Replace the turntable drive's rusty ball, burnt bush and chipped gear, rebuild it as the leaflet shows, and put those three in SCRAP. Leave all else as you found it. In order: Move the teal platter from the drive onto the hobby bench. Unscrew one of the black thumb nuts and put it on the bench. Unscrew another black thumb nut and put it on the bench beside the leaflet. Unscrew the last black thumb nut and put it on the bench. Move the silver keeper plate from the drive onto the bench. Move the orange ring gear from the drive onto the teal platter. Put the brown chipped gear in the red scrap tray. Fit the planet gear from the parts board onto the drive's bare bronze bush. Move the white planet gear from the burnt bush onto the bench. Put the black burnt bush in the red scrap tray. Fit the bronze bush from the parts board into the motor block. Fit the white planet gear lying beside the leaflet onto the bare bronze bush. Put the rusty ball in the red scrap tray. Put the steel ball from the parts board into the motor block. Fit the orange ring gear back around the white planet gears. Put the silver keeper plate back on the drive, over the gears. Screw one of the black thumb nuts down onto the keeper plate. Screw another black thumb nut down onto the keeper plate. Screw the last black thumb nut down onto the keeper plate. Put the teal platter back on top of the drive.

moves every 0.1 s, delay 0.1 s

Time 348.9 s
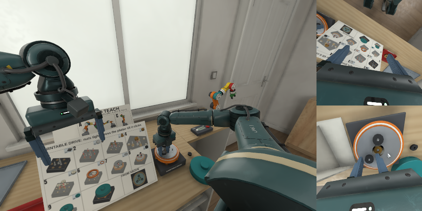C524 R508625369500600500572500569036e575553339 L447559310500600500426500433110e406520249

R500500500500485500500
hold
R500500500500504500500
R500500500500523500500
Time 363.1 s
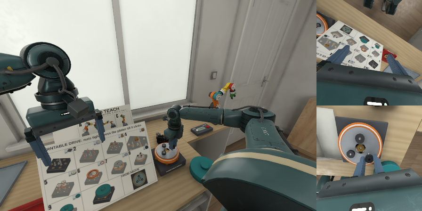C524 R520620375500600500569500572024e582553334 L447559310500600500426500433110e406521249

hold
R500501500
R499503500
R499505500
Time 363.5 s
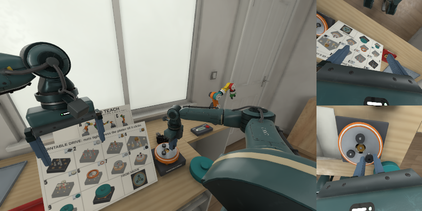C524 R520620375500600500570500572024e582553334 L447559310500600500426500433110e406521249

R499506500
R500506499
R500506499
R500506500
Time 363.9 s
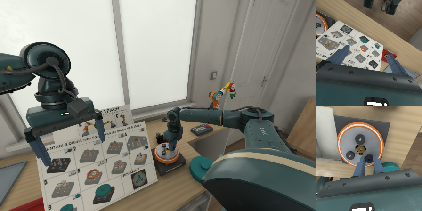C524 R520623375500600501570500572024e582553334 L447559310500600500426500433110e406521249

R500507500
R500507499
R500509499
R500501500
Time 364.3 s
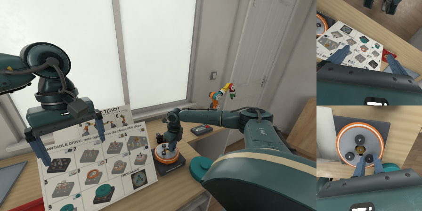C524 R520623376500600501570499572024e581554335 L447559310500600500426500433110e406521250

hold
hold
hold
R500500500
